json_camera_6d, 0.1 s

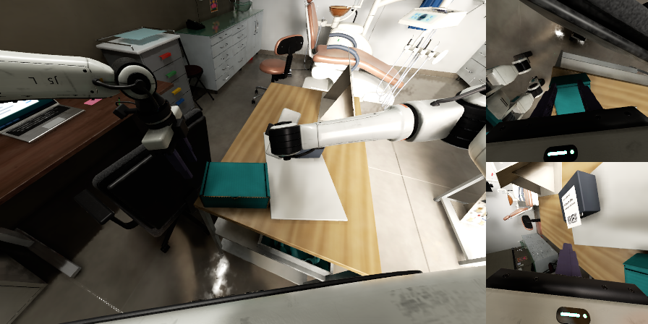R 134 -113 581, 18 -26 95, -33 89 31, 0. L -162 14 492, 14 64 76, 1 -77 64, 53. Base. Head -7 50. Camera 1332, 0 -65 -76
{"right": {"position": [0.134, -0.113, 0.581], "rotation": [0.927, 0.366, -0.079, -0.326, 0.894, 0.307], "gripper": 0.000}, "left": {"position": [-0.162, 0.014, 0.492], "rotation": [-0.990, 0.081, 0.118, 0.014, -0.766, 0.643], "gripper": 0.053}, "base": [0.000, 0.000, 0.000], "head": [-0.121, 0.869]}

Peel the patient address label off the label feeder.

{"right": {"position": [0.144, -0.137, 0.601], "rotation": [0.773, 0.634, 0.036, -0.570, 0.669, 0.477], "gripper": 0.000}, "left": {"position": [-0.161, 0.014, 0.492], "rotation": [-0.990, 0.081, 0.118, 0.014, -0.766, 0.643], "gripper": 0.053}, "base": [0.000, 0.000, 0.000], "head": [-0.121, 0.869]}
